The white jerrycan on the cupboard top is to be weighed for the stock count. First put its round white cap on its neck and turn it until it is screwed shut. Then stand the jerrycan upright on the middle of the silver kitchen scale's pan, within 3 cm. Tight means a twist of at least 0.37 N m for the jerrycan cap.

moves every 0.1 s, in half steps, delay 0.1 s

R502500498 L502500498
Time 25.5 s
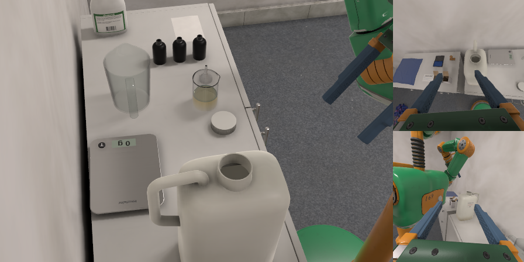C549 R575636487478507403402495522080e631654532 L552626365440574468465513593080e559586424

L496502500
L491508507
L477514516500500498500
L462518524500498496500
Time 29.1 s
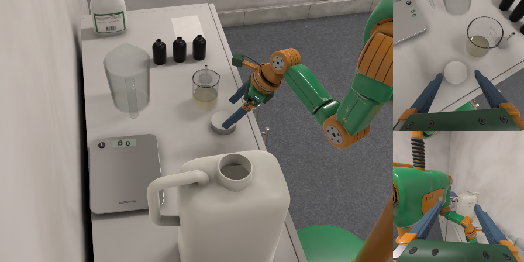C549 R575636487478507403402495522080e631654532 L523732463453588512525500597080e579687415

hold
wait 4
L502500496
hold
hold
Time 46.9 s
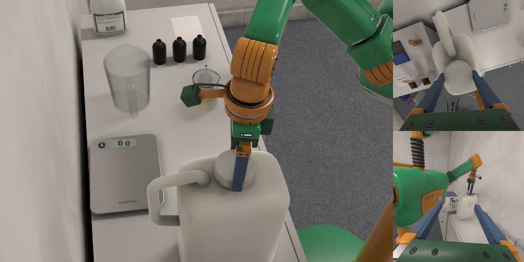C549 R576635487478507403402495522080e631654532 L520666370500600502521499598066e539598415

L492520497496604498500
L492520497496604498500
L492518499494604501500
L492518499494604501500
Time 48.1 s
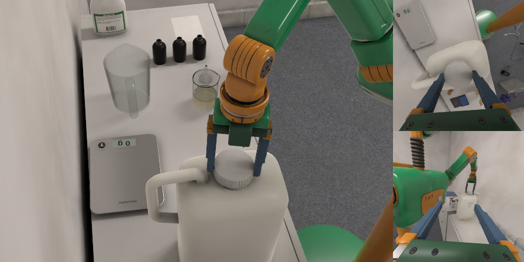C549 R575636487478507403402495522080e631654532 L518666370501600500600499495065e547590409

hold
hold
L502502498500500500510
L502498498500500500509
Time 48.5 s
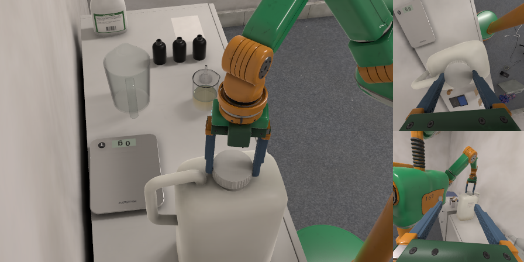C549 R575635487478507403402495522080e631654532 L518666370501600500600499495069e547589409

hold
L502496498
L504490500
L504484500502496502500
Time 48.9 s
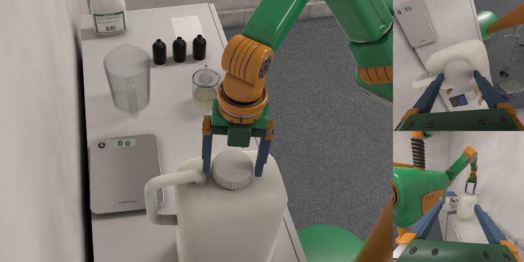C549 R574635487478507403402495522080e631654532 L518665370501600500600499495074e548589409

L504480500506480503500
L504480502510464503500
L504490502514448503500
L506498501517434504500
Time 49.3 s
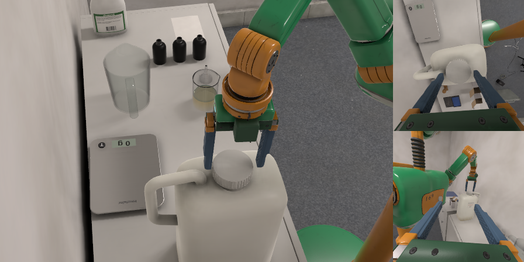C549 R575635487478507403402495522080e631654532 L518661370498600507598500521074e548589408

L504500504517428506500
L504500504517426508503
L504500504515428511500
L506500503513428513500
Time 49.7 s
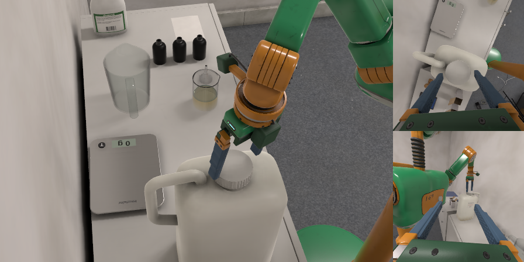C549 R575635487478507403402495522080e631654532 L519661371486598514571500570077e548589408

L504500502512428515500
L504500502510428517500
L504500504508428517500
L504498504506430516500
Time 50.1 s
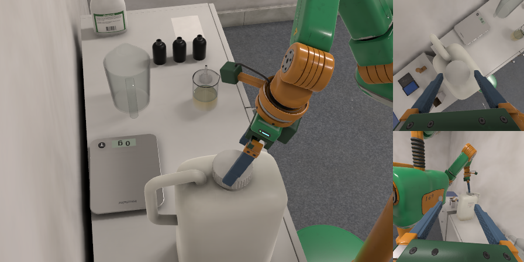C549 R575635487478508403402495522080e631654532 L519661371467594507522500598077e551588414

L504498502504430516500
L502500502502428518500
L502500502498428518500
L504500502497434514500
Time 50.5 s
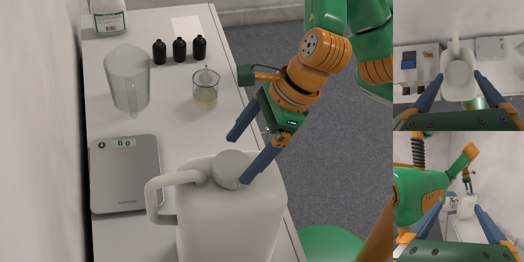C549 R575635487478508403402495522080e631654532 L519661372457589484466500594077e552593430

L504502502499460508500e483552554
L504504502e461558528
L502504500502500498500e455558510
Le454560501
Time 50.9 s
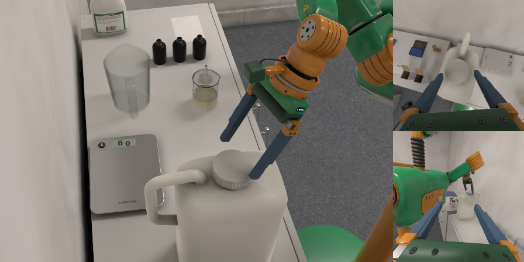C549 R575636487478507403403495522080e631654532 L520660372458587475449500586077e546605438

L502504498e455564494
L502504500502502500500e457564490
Le460564482
L504502500502496500500e466566481
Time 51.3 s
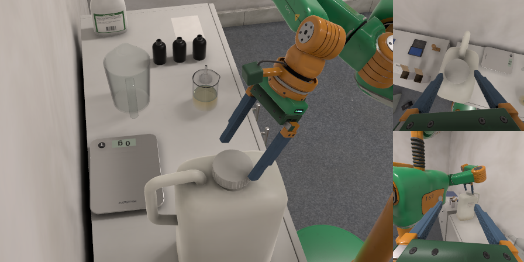C549 R575636487478507403403495522080e631654532 L519660372458587475450500587077e537619436

L504502500498472504500e491572511
L504502500493446511500
L504502502493448511500e526570538
L504500502495464507500
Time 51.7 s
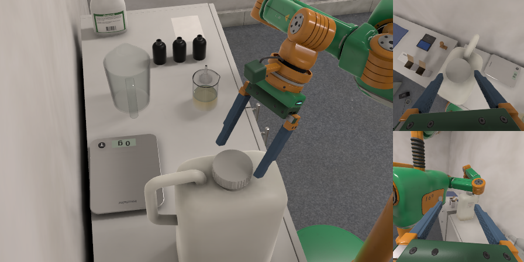C549 R575635487478508403402495522080e631654532 L520660372463583459426500568077e538634441

L502500498496480504500
L502500496500494502500
hold
hold
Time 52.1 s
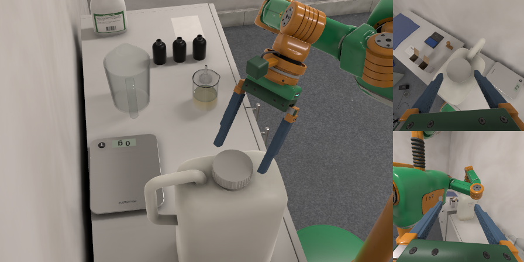C549 R575635487478507403402495522080e631654532 L520660372465582455421500561077e540637442

hold
hold
L498508496
L495516490
L490524485
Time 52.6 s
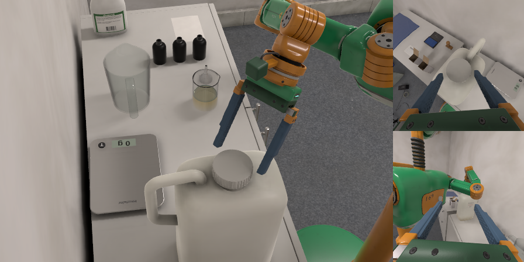C549 R575636487478507403402495522080e631654532 L519662372465582455421500561077e539639441

L486528483
L488524485500500498500
L493518491
L498508496
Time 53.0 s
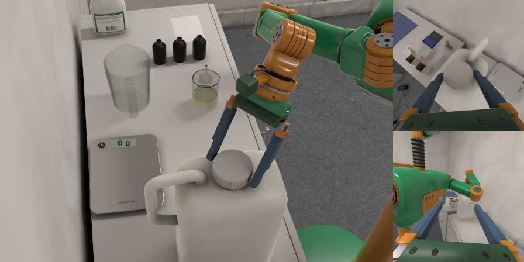C549 R575636487478507403402495522080e631654532 L517667368466583455421501561077e538642440

hold
hold
L500502498500500502460
L500502498500500502460
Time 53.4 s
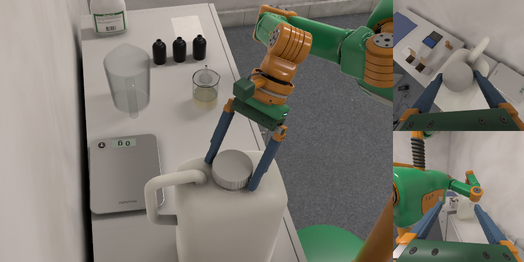C549 R575636487478507403402495522080e631654532 L516667368466582455421501561078e539642440

L500502498502500500460
L500506498502500500490
L502504498502500500490
L502504498502500500490
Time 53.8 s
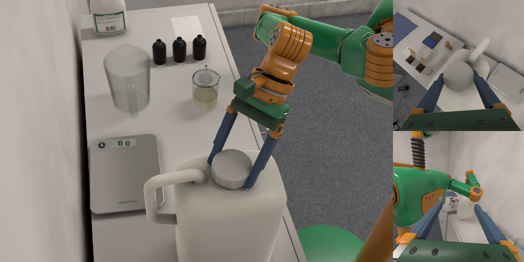C549 R575636487478507403402495522080e631654532 L516667368466582454421501561065e539642440

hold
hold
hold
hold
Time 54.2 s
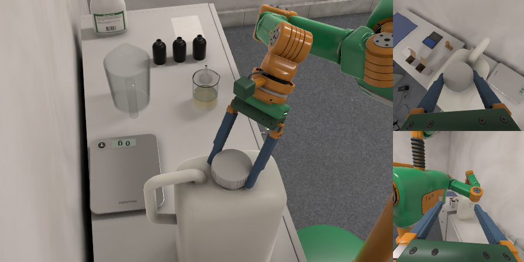C549 R575636487478507403402495522080e631654532 L516667368466582454421501561065e539642440

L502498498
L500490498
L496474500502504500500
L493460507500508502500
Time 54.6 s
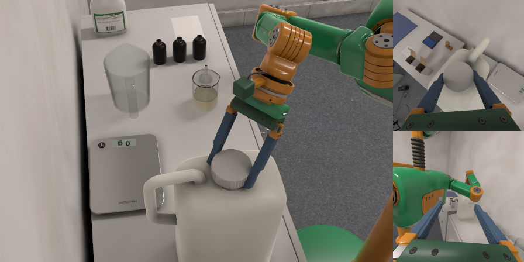C549 R574636487478508403402495522080e631654532 L516666368467583456421501561065e538640439

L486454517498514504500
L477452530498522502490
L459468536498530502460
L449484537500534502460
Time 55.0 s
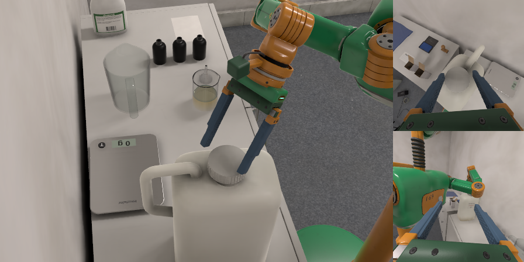C549 R575635487478507403402495522080e631654532 L511657373460583460430501571069e538634440

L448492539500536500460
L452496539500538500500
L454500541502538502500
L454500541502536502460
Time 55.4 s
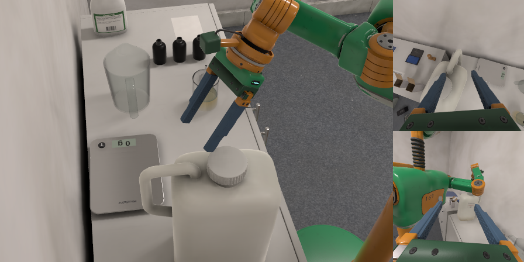C549 R574636487478507403402495522080e631654532 L499655382452583472452501588041e538631441

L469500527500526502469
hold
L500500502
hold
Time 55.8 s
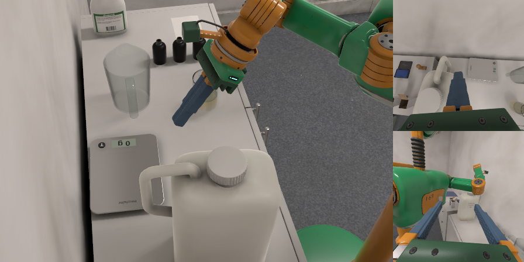C549 R575636487478507403402495522080e631654532 L494655387447583480465501594000e538631441

hold
L504496498500500500535
L508494495500496500540
L519494488502488500540
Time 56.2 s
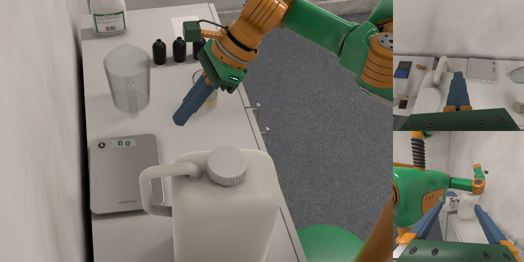C549 R575636487478507403402495522080e631654532 L494655387447583480465501594015e538630441

L536496478502480498540
L553502469502470498536
L567508461500462498500
L568512459500460498500
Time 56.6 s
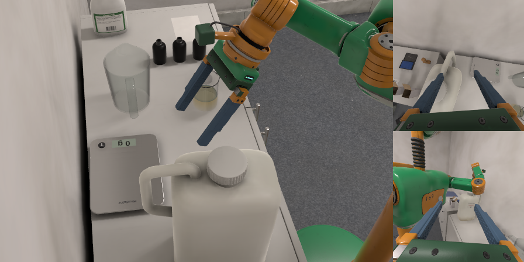C549 R575636487478507403402495522080e631654532 L503654382452583472449500586080e539631441

L561516462500462498500
L551520469500468500500
L540522476498476500500
L527518483498484498500
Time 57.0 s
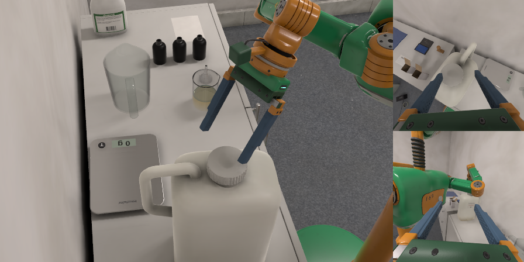C549 R575636487478507403402495522080e631654532 L515658375460583460429499570080e539635442

L515512490500492498500
L508508495
L504504498500498500500
hold
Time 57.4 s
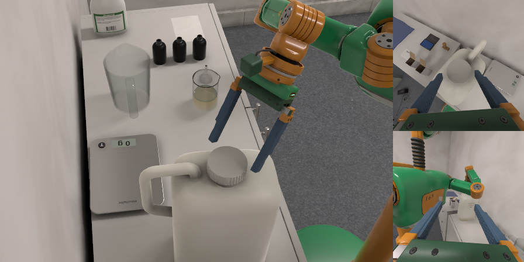C549 R575636487478507403402495522080e631654532 L518660373462582458425500566080e540637442

hold
hold
hold
hold
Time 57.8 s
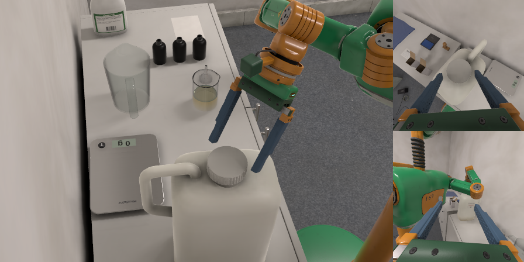C549 R575636487478507403402495522080e631654532 L518660373463582457425500566080e540637442

L502500496
hold
hold
hold
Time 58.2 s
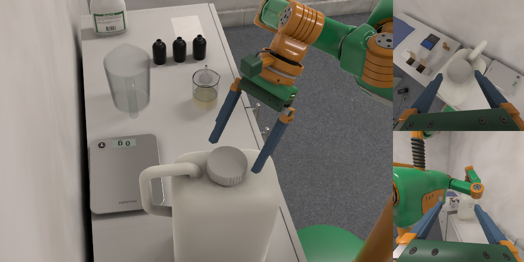C549 R575636487478507403402495522080e631654532 L518660373463582457425500566080e539637442

L500504498
L496508496
L493516493
L491522489
L491526487
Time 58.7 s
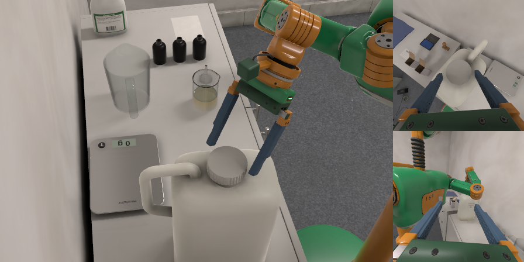C549 R575636487478507403402495522080e631654532 L516663372463582457425500566080e539639441

L491524489
L493518493
L497510494
L500504496
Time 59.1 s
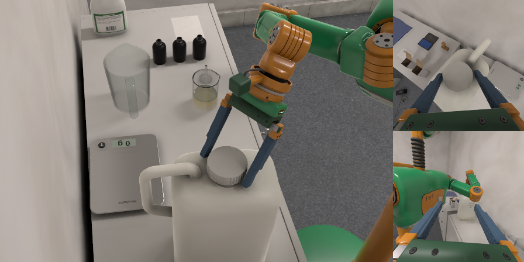C549 R575636487478507403402495522080e631654532 L514667370463582457425500566080e539642440

hold
hold
L500502498502500500460
L500502498502500500460
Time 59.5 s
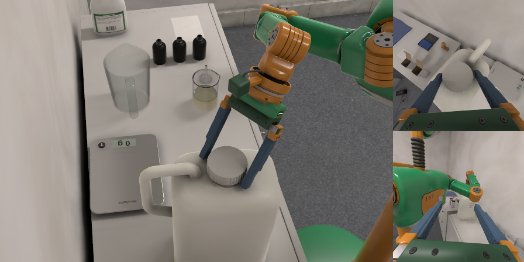C549 R575636487478507403402495522080e631654532 L514667370463582457425500566080e539642440

L500504498502502500460
L500506498502500500490
L502506496502500502490
L502506496502500502490
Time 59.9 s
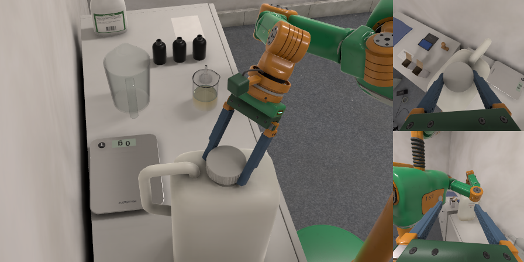C549 R575636487478507403402495522080e631654532 L514667370463582457425501566065e539642440

hold
hold
hold
hold
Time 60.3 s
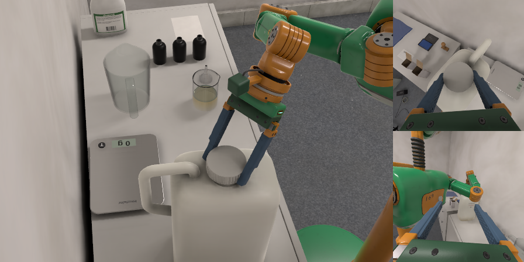C549 R575636487478507403402495522080e631654532 L514667370463582457425501566065e539642440

L502498498
L502488498
L496472500502504502500
L491458509500508502500
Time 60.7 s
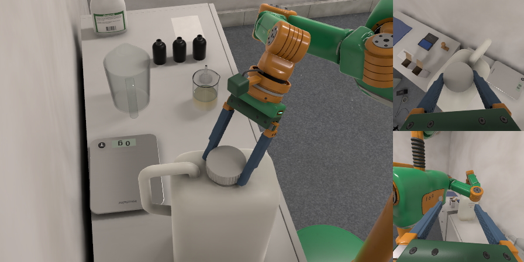C549 R574636487478508403402495522080e631654532 L513666370463583458425500566065e538640439

L484446524498516502500
L475448533498524504500
L464462538500530504500
L454474541500534504500
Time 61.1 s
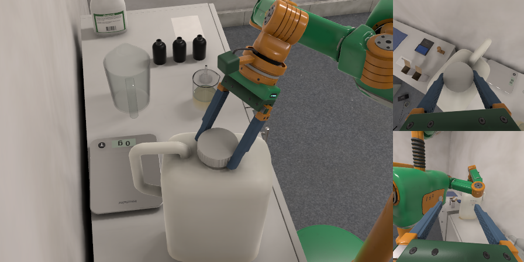C549 R575635487478507403402495522080e631654532 L508657375458583464436500577065e538633440

L450484545498536504500
L452490545498538504500
L454494547500538502500
L454494547500536502500
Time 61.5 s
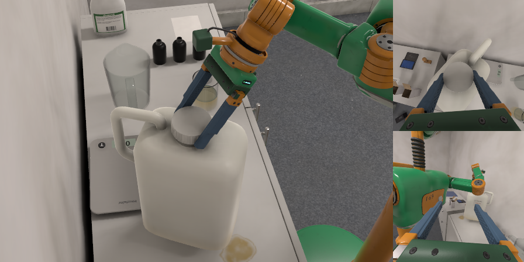C549 R574635487478508403402495522080e631654532 L495655384449583477460500592065e538631440

L456494546500536504500
L456492544498538504500
L454492547498538502500
L454494547500536502500
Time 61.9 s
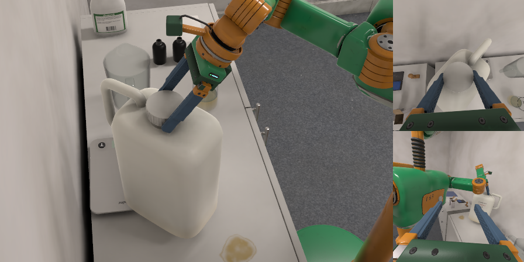C549 R574635487478508403402495522080e631654532 L484656394445583492487501599065e537629439

L454494547502536504500
L456492546501538506500
L456492546500538504500
L458494544500536504500
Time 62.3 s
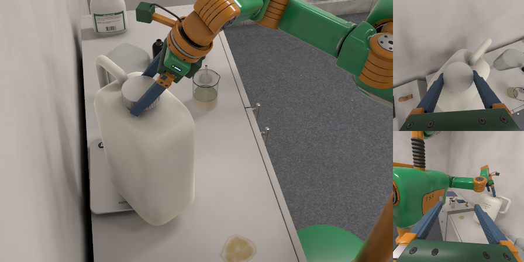C549 R574636487478508403403495522080e631654532 L472656404445583509516500599065e534627435

L462498540502532504500
L465502536500528504500
L475506529500520504500
L484508522502514504500
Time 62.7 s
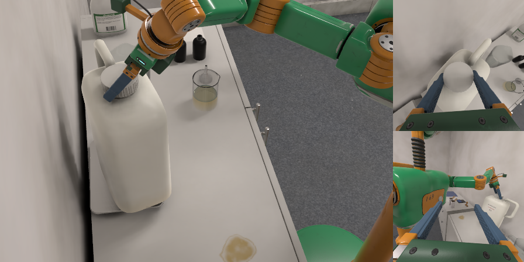C549 R574636487478508403403495522080e632654532 L463658412449584521539500592065e531626429

L493504515502508504500
L499500508
L504498504500502502500
hold
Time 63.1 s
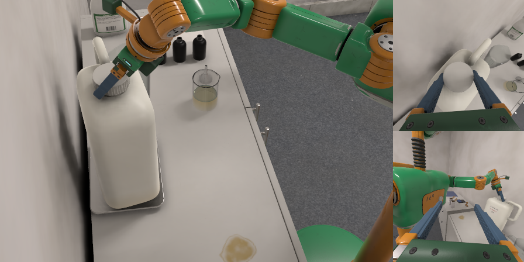C549 R574636487478508403402495522080e632654532 L460661415449583524543500590065e531627428

hold
hold
hold
hold
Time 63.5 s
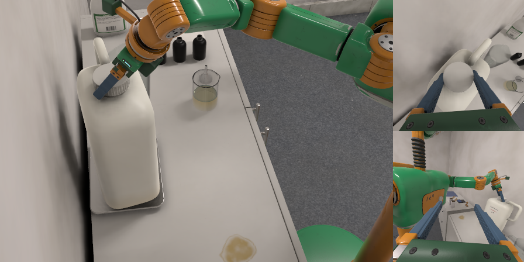C549 R574636487478508403402495522080e632654532 L460661415450583525544500590065e531627428

L510490503
hold
L510490503
hold
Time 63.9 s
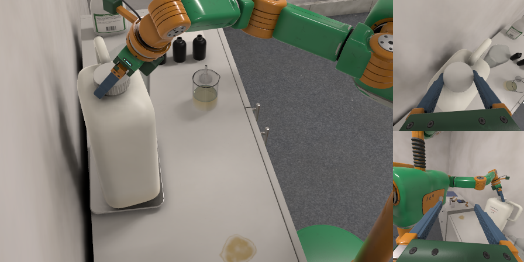C549 R574636487478508403402495522080e632654532 L460661415450583525544500590065e531627429

hold
hold
L506498499
L506502499
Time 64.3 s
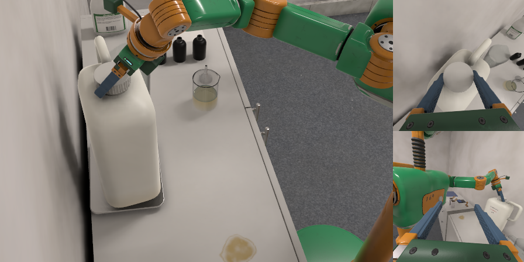C549 R574636487478508403402495522080e632654532 L460661415450583525544500590065e531627429

L508504499
L508502501
L508500501
L508498501
